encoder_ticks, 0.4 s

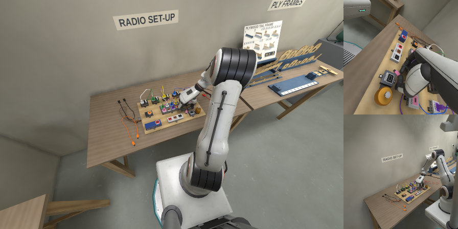R joints 26 31 103 -122 -83 70, 512 -104 15, -4 0 -100, 1 100 0, 0, tips 25 51 153, 26 82 155, 9 62 94, -14 57 84, -30 57 76. Torso joints 508. Base. Camera 12 137 715, 57 -14 -81, -25 -97 0
2346,2396,3225,660,1107,2839,0,25,51,153,26,82,155,9,62,94,-14,57,84,-30,57,76,508,0,0,2048

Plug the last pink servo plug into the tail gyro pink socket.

2346,2380,3223,663,1089,2857,0,25,55,155,26,80,157,9,61,105,-14,57,94,-30,56,85,508,0,0,2048
